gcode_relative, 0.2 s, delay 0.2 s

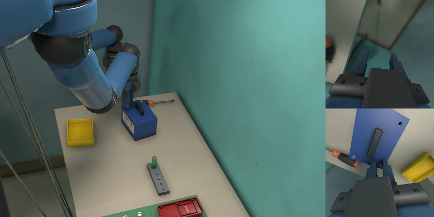R 482 120 111, 0 0 -100, -91 -42 0, 18. L 561 350 59, 0 0 -100, 2 100 0, 55. Base. Camera -215 -873 1076, 52 58 -63, 79 -61 9

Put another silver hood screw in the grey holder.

T1 G91 G1 X0.3 Y0.1 Z-0.5 A0.0 B0.0 C0.0 S0.1
